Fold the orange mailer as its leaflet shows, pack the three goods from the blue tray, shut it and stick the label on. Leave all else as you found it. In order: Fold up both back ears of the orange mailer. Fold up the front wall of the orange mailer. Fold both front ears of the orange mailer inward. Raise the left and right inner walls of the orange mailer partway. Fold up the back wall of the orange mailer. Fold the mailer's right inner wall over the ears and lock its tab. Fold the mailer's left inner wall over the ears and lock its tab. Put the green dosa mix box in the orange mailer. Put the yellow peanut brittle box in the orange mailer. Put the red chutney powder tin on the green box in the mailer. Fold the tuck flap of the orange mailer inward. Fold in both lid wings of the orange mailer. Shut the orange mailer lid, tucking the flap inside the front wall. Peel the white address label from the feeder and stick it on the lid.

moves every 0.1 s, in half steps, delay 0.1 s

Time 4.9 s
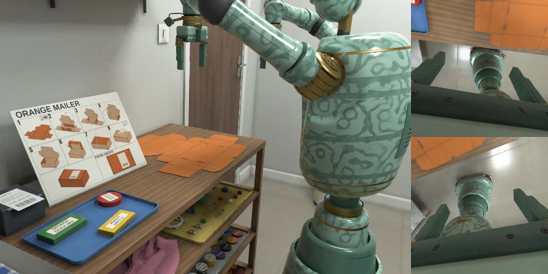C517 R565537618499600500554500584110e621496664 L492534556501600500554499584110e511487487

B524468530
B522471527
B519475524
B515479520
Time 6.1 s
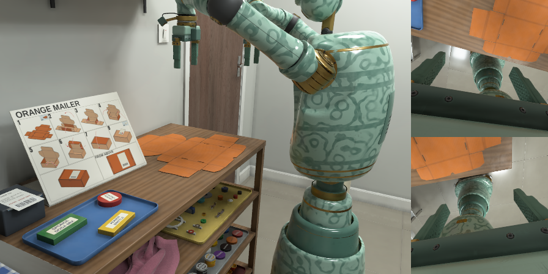C517 R551537636499600500542500591110e600496689 L487534564501600500542499591110e516486499

hold
hold
hold
hold
R501502496496502499500
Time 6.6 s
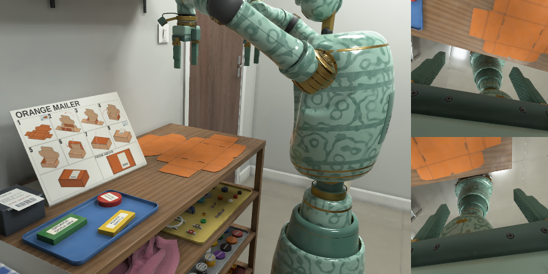C517 R551537636499600500542500591110e600496689 L487534564501600500542499591110e516487499

R500504488492504497500
R499508480488506496500e494508501
R500510472482508495500e494510501
R501512466477510493500e493516503
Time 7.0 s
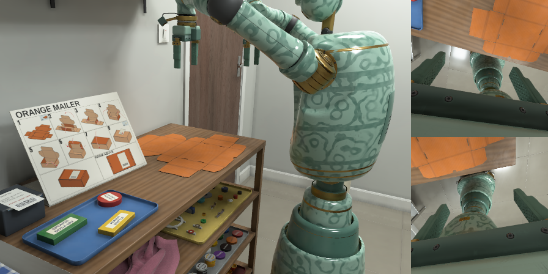C517 R550538634501600495544504590110e599498689 L487534564501600500542499591110e516486499

R500512460473514490500e488522502
R497510449467518487500e487526504
R497506439462522484500e483532504
R497502433456526480500e485532504
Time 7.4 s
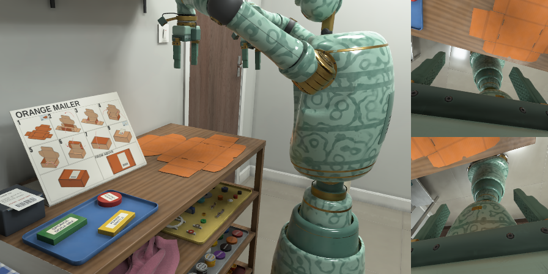C517 R550541625507597476553517583110e597502690 L487534564501600500542499591110e516487499

R496496429451530473500e489536507
R490488426448536468500e487542506
R485478423445542462500e485552506
R476464424440546453500e487556506
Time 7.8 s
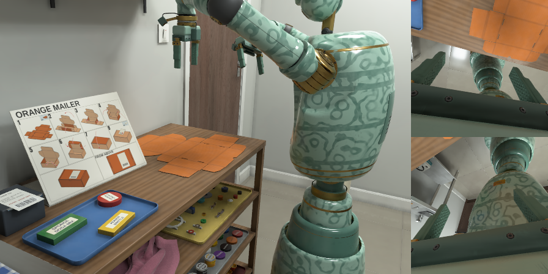C517 R549540611515582444573529562110e594509691 L487534564501600500542499591110e516487499

R467454431437550445500e489556505
R452446443435554434500e491562505
R433440458432558424500e493564503
R416442478429558415500e496568501
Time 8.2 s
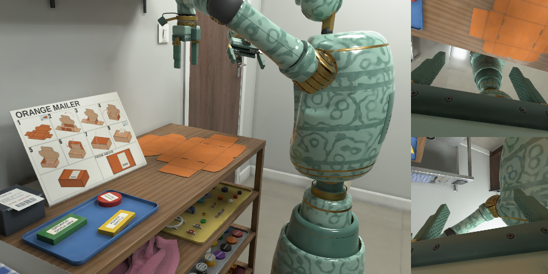C517 R542531597514544411597512521110e591520691 L487534564501600500542499591110e516486499

R399448500427558405500e498570500
R383466524426556395500
R370490548423554386500
R361522571420552380500
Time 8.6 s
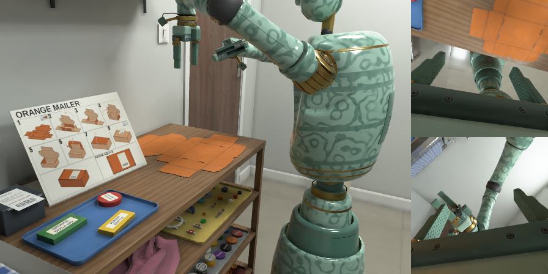C517 R522521595487494401585448492110e590533691 L487534564501600500542499591110e516487499

R362564589415550375500
R368608602412548368500
R389634587432548383500
R411630554474548415500
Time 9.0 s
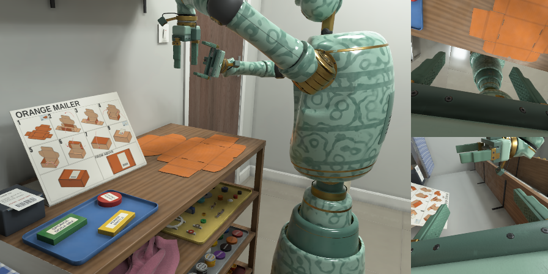C517 R494533612439476425512403521110e592549689 L487534564501600500542499591110e516487499

R429616532511546439500
R440606536526546447500
R438584554510546447500
R428564567480552441500e452484469
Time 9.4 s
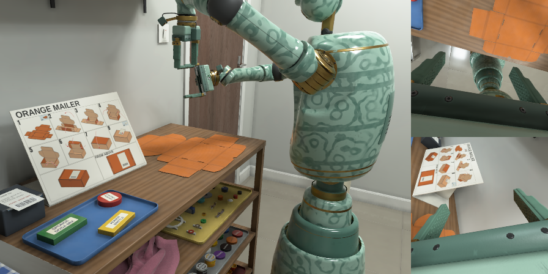C517 R478558622414511451472409529110e588549686 L487534564501600500542499591110e516487499

R429552561456554437500e447492458
R445552543448550436500e448494454
R464548523448544438500e450490453
R481546505448540438500e452490453
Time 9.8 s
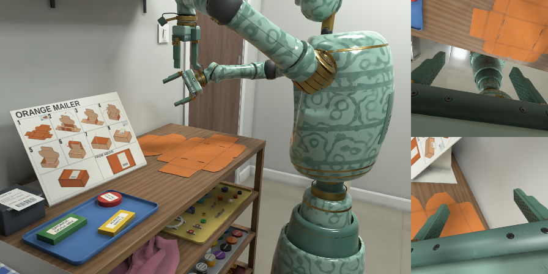C517 R464571633413542475452437561110e578547679 L487534564501600500542499591110e516486499

R495532495444538439500e460486458
R508504501437540443500e472482472
R517476506433542448500
R524468503432540450500
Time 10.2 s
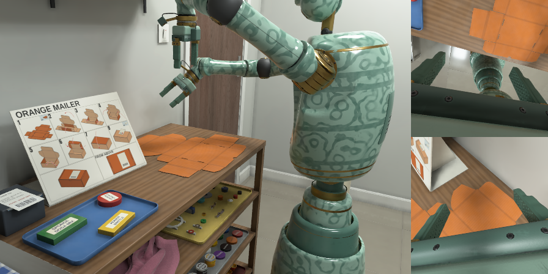C517 R462577634430567474457490590110e570544671 L487534564501600500542499591110e516487499

R537504511453536449500
R556558530480534445500e499506496
R570592548500532441500e503520496
R573592553508532445500e503522496
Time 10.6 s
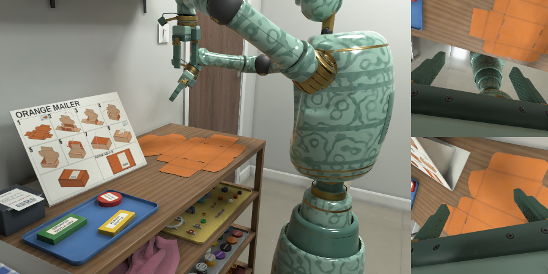C517 R469579637450580466488532594110e568542670 L487534564501600500542499591110e516486499

R571578553511530451500e502518498
R566564548514528458500e502514498
R560554545513524464500e502512498
R555546540515522468500e503512496
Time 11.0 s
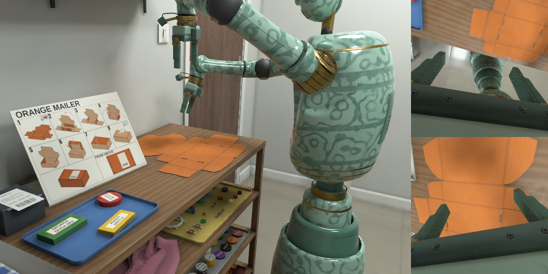C517 R483595648475595480519525595110e569546670 L487534564501600500542499591110e516487499

R548536535514520474500e500510498
R540526530511516477500e500508498
R531518525508512483500e500506498
R524512518508508489500e500504500
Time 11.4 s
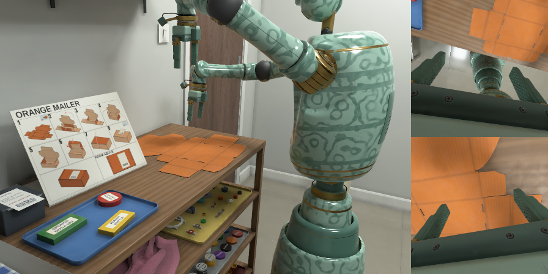C517 R493603655492599491537511592110e570548669 L487534564501600500542499591110e516487499

R515508510505506493500e500502498
hold
R502500500
hold
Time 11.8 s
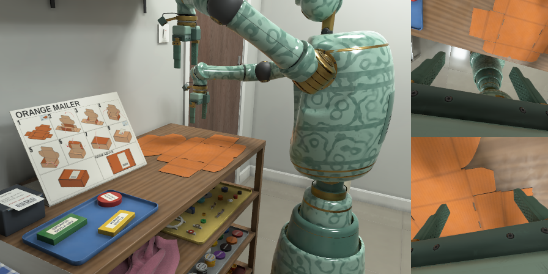C517 R496606658498600495542505591110e570549669 L487534564501600500542499591110e516486499

hold
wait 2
R502498498
hold
hold
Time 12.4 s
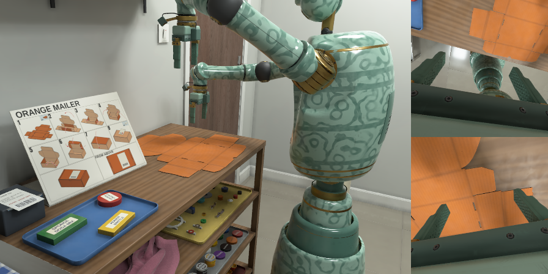C517 R496605658498600495541506591110e570549669 L487534564501600500542499591110e516487499

hold
L484542524502500500494
L469586550502500498487
L460612565502500498500
L460608567504500501493
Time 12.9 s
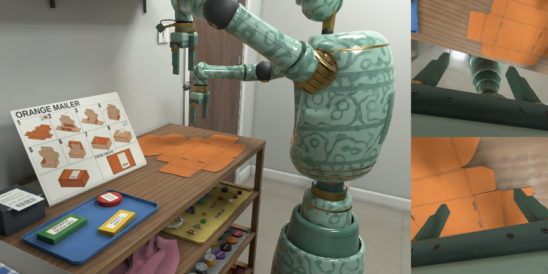C517 R497605658498600495541505591110e570549669 L484542569501600501542499591097e512491503

L460608565504500501500
L463608561504500501496
L466616556504500501500
L471620546504500501497
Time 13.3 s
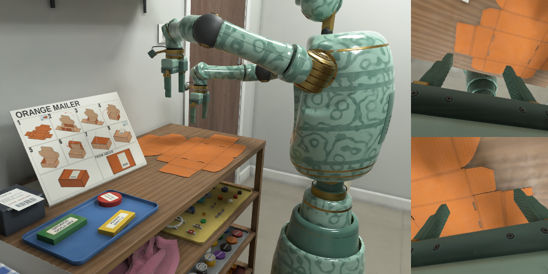C517 R496605658498600495541505591110e570549669 L475565581502600502541497591086e506504516

L479624537504500501500
L481626534504500501497
L481626534e501578551
L483618532e509574552
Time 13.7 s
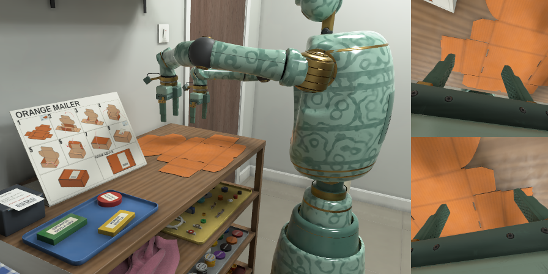C517 R496605658498600495541505591110e570549669 L470590590503600504541495591080e503521526

L489576519e507548533
L497528508
L500502500
hold
